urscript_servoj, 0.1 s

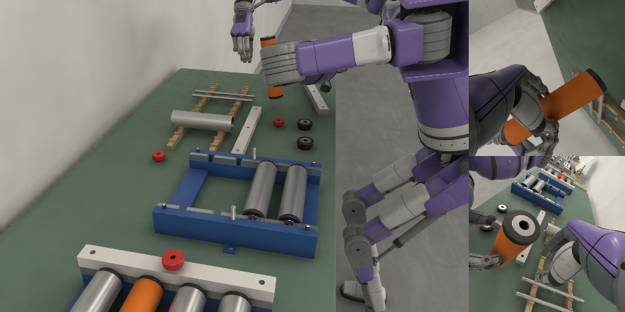R joints 133 44 -104 86 -47 67 130, 520 -121 970, -15 0 -99, 9 100 -1, 27, tips 15 26 124, 24 69 125, 6 67 125, -10 40 66. L joints 110 14 -110 133 -10 -83 9, 435 -110 944, 98 1 -21, 2 99 12, 42, tips 14 -18 125, 21 -74 125, 4 -75 125, -12 -74 121. Torso joints 372. Base. Camera 303 1131 1345, 18 -84 -51, -98 -21 1
servoj([2.3209, 0.7695, -1.8162, 1.4930, -0.8278, 1.1616, 2.2616]) # right
rq_move(184) # right
set_thumb([0.015, 0.026, 0.124]) # right
set_index([0.024, 0.069, 0.125]) # right
set_middle([0.006, 0.067, 0.125]) # right
set_ring([-0.010, 0.040, 0.066]) # right
servoj([1.9119, 0.2486, -1.9152, 2.3224, -0.1806, -1.4525, 0.1541]) # left
rq_move(144) # left
set_thumb([0.014, -0.018, 0.125]) # left
set_index([0.021, -0.074, 0.125]) # left
set_middle([0.004, -0.075, 0.125]) # left
set_ring([-0.012, -0.074, 0.121]) # left
set_torso([0.372])
set_base([0.000, 0.000, 0.0000])

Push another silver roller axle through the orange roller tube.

servoj([2.2281, 0.6789, -1.8198, 1.3058, -0.8585, 1.1438, 2.1514]) # right
rq_move(202) # right
set_thumb([0.016, 0.032, 0.123]) # right
set_index([0.023, 0.063, 0.124]) # right
set_middle([0.006, 0.064, 0.124]) # right
set_ring([-0.010, 0.040, 0.065]) # right
servoj([2.0376, 0.3133, -1.7316, 2.3347, 0.2167, -1.3710, 0.0823]) # left
rq_move(185) # left
set_thumb([0.014, -0.042, 0.120]) # left
set_index([0.022, -0.062, 0.123]) # left
set_middle([0.004, -0.068, 0.123]) # left
set_ring([-0.012, -0.071, 0.120]) # left
